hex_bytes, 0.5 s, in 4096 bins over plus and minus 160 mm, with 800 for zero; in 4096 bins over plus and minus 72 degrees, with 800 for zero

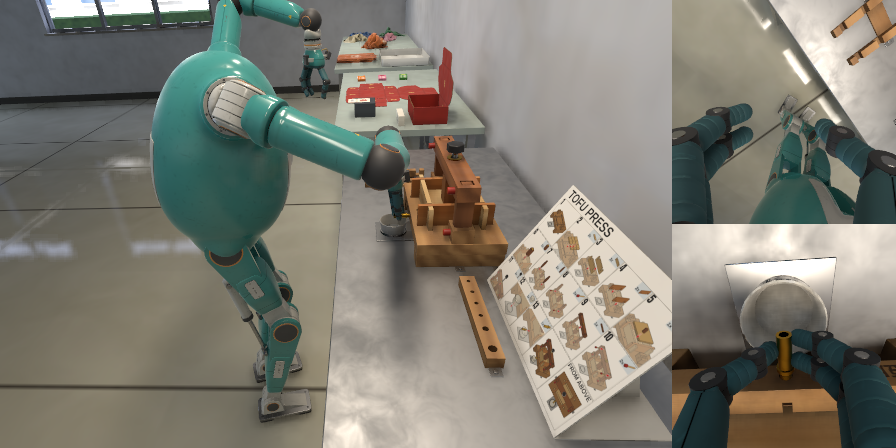R 157 614 1091, 14 99 -2, 6 1 100, 9, tips 0 -13 146, 12 13 146, -12 13 146. L -87 348 1519, 0 100 1, 71 0 -70, 56, tips 0 37 146, 12 -36 147, -12 -36 146. Base. Camera 1418, -2 51 86, 100 5 0

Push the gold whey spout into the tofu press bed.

7A67F88147FE7D9800FFF8008008008008008008008008008008008008008008008DD800800800800800800800800800800800800
